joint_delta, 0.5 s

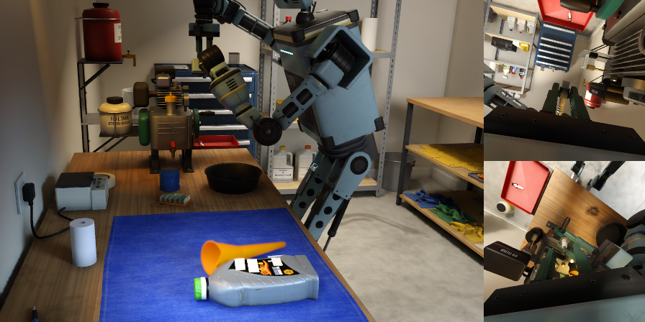R joints 139 12 -95 83 -62 94 -153, 459 -12 1186, 0 0 -100, -69 72 0, 34. L joints 60 5 -16 109 80 -91 149, 457 -8 1126, -1 -94 -35, 100 -1 0, 22. Torso joints 461. Base. Camera 685 1890 1353, -19 -94 -29, -98 19 2

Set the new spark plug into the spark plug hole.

R480507491527481476513500 L500500500500500500500478 B500500500
